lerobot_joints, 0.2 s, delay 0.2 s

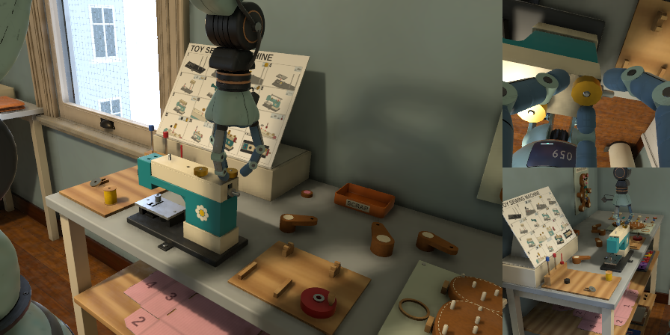R joints 2 13 116 1 43 105, 405 -16 166, 0 0 -100, -31 -95 0, 34, tips 0 -25 147, 22 12 147, -21 12 146. Torso joints 271. Base. Camera -125 -429 435, 76 53 -37, 58 -81 5
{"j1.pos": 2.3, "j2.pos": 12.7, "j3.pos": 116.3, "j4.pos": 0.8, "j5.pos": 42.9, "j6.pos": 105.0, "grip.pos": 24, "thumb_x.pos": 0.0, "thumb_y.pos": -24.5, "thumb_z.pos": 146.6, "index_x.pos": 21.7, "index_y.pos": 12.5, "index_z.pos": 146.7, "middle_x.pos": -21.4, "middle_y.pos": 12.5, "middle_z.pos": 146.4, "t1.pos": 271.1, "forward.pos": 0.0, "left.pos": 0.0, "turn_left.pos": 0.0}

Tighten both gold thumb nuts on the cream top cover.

{"j1.pos": 2.3, "j2.pos": 13.0, "j3.pos": 116.4, "j4.pos": 0.8, "j5.pos": 42.6, "j6.pos": 105.0, "grip.pos": 15, "thumb_x.pos": 0.0, "thumb_y.pos": -18.7, "thumb_z.pos": 146.6, "index_x.pos": 16.4, "index_y.pos": 9.5, "index_z.pos": 146.8, "middle_x.pos": -16.7, "middle_y.pos": 10.0, "middle_z.pos": 146.5, "t1.pos": 271.1, "forward.pos": 0.0, "left.pos": 0.1, "turn_left.pos": 0.0}
